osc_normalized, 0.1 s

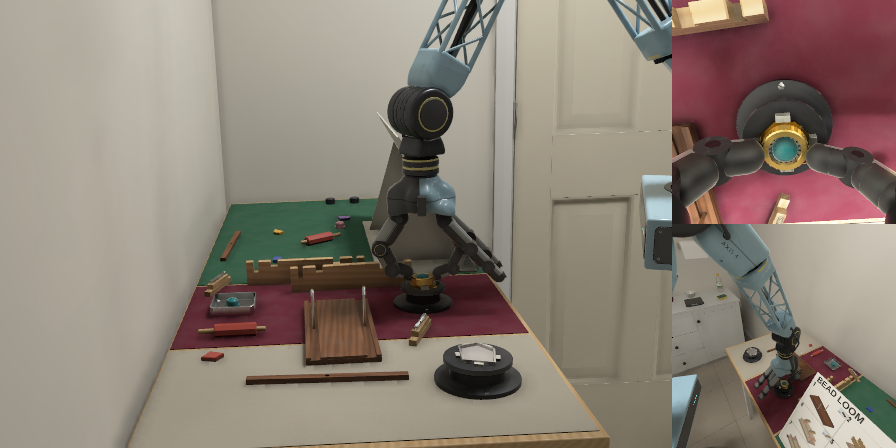R 522 218 48, -1 0 -100, -97 -25 1, 31, tips 0 -27 158, 30 124 157, 0 27 160, -30 124 158. Base. Camera 225 1454 468, 33 -91 -25, -94 -33 -4

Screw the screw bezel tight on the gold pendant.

[0.000, 0.000, 0.000, 0.000, 0.001, -0.224, 0.80, 0.000, 0.000, 0.000, 0.000, -0.019, 0.013, 0.000, 0.000, 0.000, 0.000, -0.018, 0.012, 0.000, 0.000, 0.000]
